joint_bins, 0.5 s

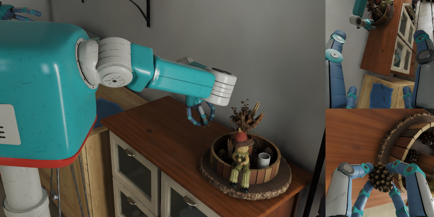R joints 33 63 -43 90 -128 100 14, 406 -516 113, -15 -40 -90, -95 -18 24, 29, tips 0 -23 123, 22 0 123, 0 20 123, -21 0 123. L joints 51 49 -22 125 -77 71 -105, 354 77 440, 0 -84 -54, -100 2 -2, 126, tips 0 73 123, 73 0 123, 0 -73 123, -73 0 123. Torso joints 658. Camera -784 -481 799, 88 9 -47, 11 -99 1

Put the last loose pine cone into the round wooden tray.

148 125 116 64 122 143 170 29 128 128 128 128 128 128 128 128 128 128 128 128 128 128 128 128 128 128 128 255 128 128 128 128 128 128 128 128 128 128 128 128 128
